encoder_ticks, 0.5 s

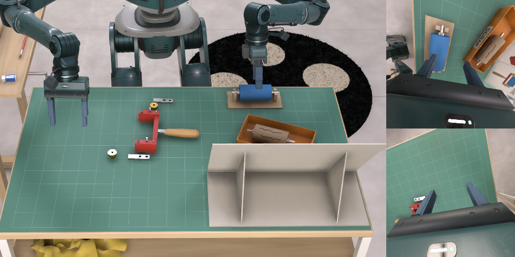R joints 94 44 -84 79 -103 83 -136, 615 -285 162, 37 -4 -93, -15 -99 -1, 74. L joints 49 60 -41 128 -114 103 137, 414 272 98, 30 4 -95, 95 -10 29, 66. Torso joints 343. Base. Camera 1904 -114 1344, -72 9 -69, 11 99 2
3117,2552,1095,2952,871,2992,499,74,2607,2730,1587,3500,748,3223,3611,66,343,0,0,2048

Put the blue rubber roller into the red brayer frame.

3117,2552,1095,2952,870,2992,500,74,2591,2748,1598,3528,766,3220,3638,66,343,0,0,2048
